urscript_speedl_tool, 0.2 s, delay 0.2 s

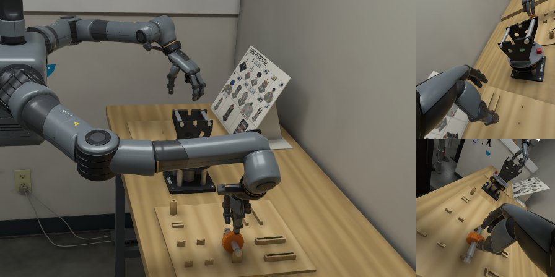R 112 771 1307, -1 100 2, -23 -2 97, 28, tips 16 24 124, 26 69 125, 6 69 124, -13 40 67. L -38 649 1909, -1 100 0, -90 -1 44, 75, tips 17 -1 123, 28 -92 125, 6 -92 124, -13 -40 67. Base. Camera 1723, 2 39 92, 100 -6 0

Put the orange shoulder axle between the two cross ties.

speedl(in_tool([-0.001, -0.001, 0.031, 0.03, -0.03, 0.00]), a=5) # right
rq_move(199) # right
set_thumb([0.000, 0.035, -0.005]) # right
set_index([-0.006, -0.035, -0.005]) # right
set_middle([0.000, -0.028, 0.000]) # right
set_ring([0.000, 0.000, 0.000]) # right
speedl(in_tool([0.000, 0.000, 0.000, 0.00, 0.00, 0.00]), a=5) # left
rq_move(54) # left
set_thumb([0.000, 0.000, 0.000]) # left
set_index([0.000, 0.000, 0.000]) # left
set_middle([0.000, 0.000, 0.000]) # left
set_ring([0.000, 0.000, 0.000]) # left
set_base([0.000, 0.000, 0.00])
